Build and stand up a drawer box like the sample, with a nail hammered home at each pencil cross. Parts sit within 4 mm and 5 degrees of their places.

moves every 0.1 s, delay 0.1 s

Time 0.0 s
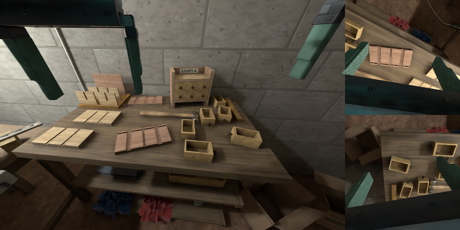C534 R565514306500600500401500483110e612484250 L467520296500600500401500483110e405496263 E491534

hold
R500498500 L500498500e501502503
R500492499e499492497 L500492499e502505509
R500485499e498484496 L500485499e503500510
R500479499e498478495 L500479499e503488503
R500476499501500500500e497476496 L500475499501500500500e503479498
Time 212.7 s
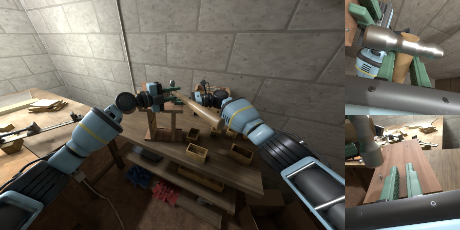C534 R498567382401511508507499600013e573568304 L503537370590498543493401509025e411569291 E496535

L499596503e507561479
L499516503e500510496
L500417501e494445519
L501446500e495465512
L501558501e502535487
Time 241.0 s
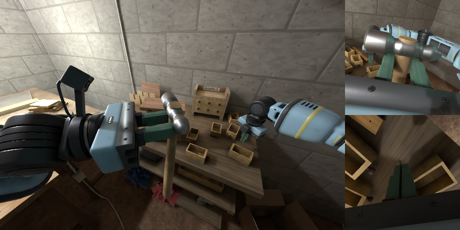C534 R585609358504599512543510410001e619551283 L502533296596501527527500404025e382569275 E496535

R468472496514489495500e503488498
R468471496514489495500e501487499
R468471496513490494500
R467470497514489495500
R467473496513489495500
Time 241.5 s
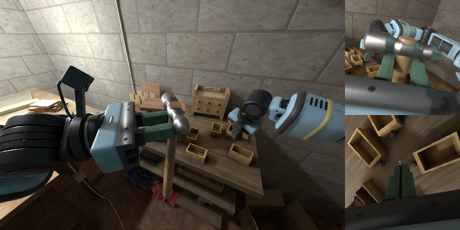C534 R567594357509592539561526425001e619546283 L502533296596501527527500404025e382569275 E496534

R467471496513489495500
R467470496514489494500
R467471496514490494500
R467471496513490495500e489487509
R470473496512490495500
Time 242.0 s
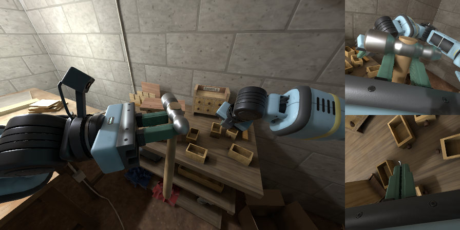C534 R549578354508577563577535447001e614541288 L502533296596501527527500404025e382569275 E496534

R473475496511491495500
R478480497509493497500
R483485497507495498500
R491492498504497498500
hold
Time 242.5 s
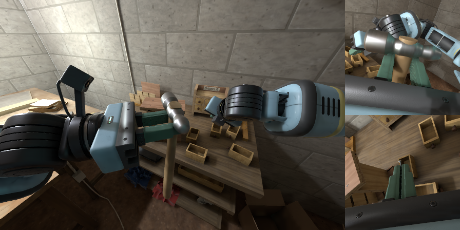C534 R537567352503565576586537464001e610537291 L502533296596501527527500404025e382569275 E496535

R500500500
hold
hold
B509502500
B523505500
B537509500
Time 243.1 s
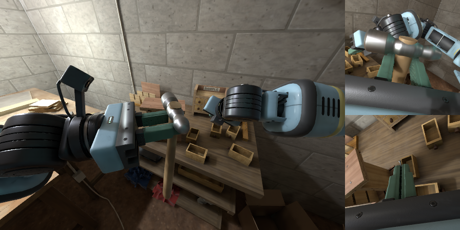C534 R537566352503564576586537465001e609537294 L502532296596501527527500404025e381569278 E496534

B548511499
B554512499
B553512499
B544511500
B532508500
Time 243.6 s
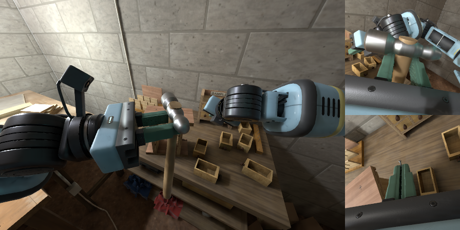C534 R537567352503565576586537465001e609537292 L502533296596501527527499404025e381569276 E496535

B517504500
hold
hold
hold
hold
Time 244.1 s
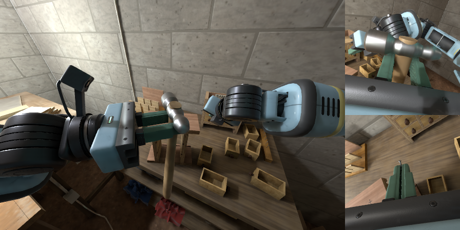C534 R537566352503565576586537465001e609537291 L502533296596501527527500404025e381569275 E496534

hold
hold
hold
hold
hold
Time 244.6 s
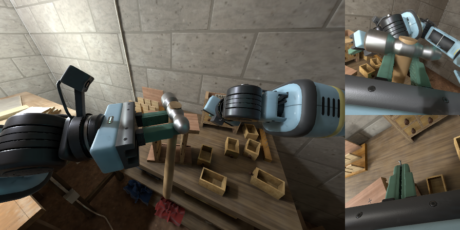C534 R537566352503565576586537465001e610537291 L502533296596501527527500404025e382569275 E496535

L500500500499500500500
L500499500496501499500
L500497500493501499500
L500496501489501498500
L500496501486502497500
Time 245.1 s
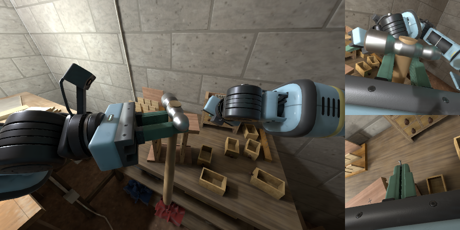C534 R537566352503565576586537465001e610537291 L502532296597502525525489404025e382568275 E496535

L500496502484503497500
L500495502483503497500
L500493501483503497500
R499499499 L500493501483503497500
R493496497503498499500 L500494502483503497500
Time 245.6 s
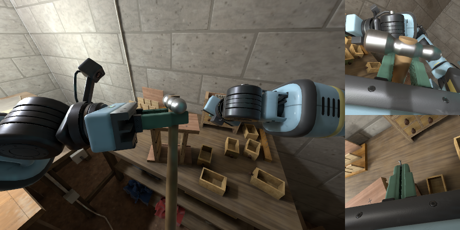C534 R537566352503565576586537465001e610537291 L502529297598503519519457411025e383567276 E496535

R485492494506495497500 L498495504483503497500
R477487490508492495500 L494494508483504498500
R471483487510490493500 L489492512483506499500
R468481486512489493500 L485490516484508499500
R466480485513489493500 L482490520485509499500
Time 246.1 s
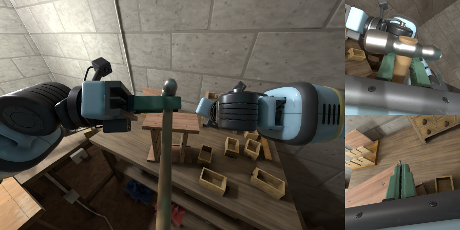C534 R525559346497551586593532484001e603534294 L498526302600505508509431429025e384568277 E496535

R465481485513488493500 L481490521485509500500
R464482485513488493500e477487509 L480489520484509500500
R465486486513488493500e478488508 L480488520484509500500
R465491488514488494500e477493508 L480489520485510500500
R466500491514489495500 L481492521485510500500
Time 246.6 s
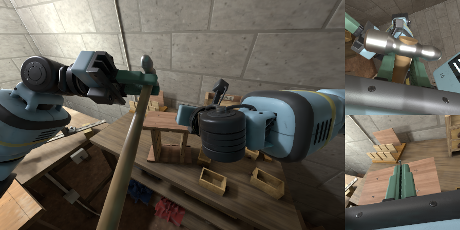C534 R506551339482530594597520512001e591529299 L487521313599505488498413451025e389569281 E496534

R467504493515489496500 L481494522485509500500e518501511
R467507494515488497500 L482501525484508501500e521503511
R467509494515488497500 L483508527484508503500e522503511
R468509494514489497500 L485512527484509503500
R469509495513490497500 L485513526485508503500e520494512
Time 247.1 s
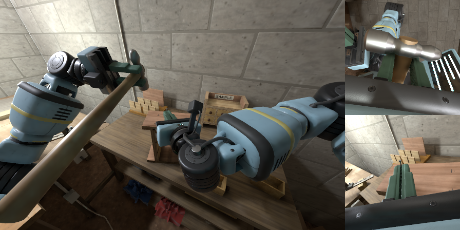C534 R488554335464506593593507536001e580533304 L476523326596501471495402479025e400569287 E496535

R473513503511492497500 L487512524487507504500e521493511
R478517510507494498500 L489510521488506503500
R486516513503497499500 L492508517490505503500
R493511512 L494506513493504502500
R497506507 L497503506496502501500
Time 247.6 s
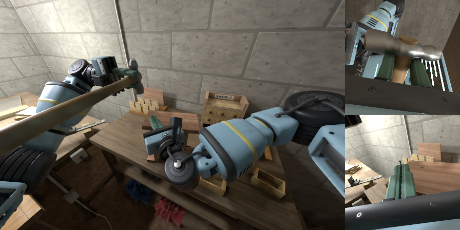C534 R477562340456496590590500544001e573538306 L470528337591498459498400500025e408564291 E496535

R499502502
hold
hold
R502501501497500499500
R504501502495500499500 L500499500499500500500
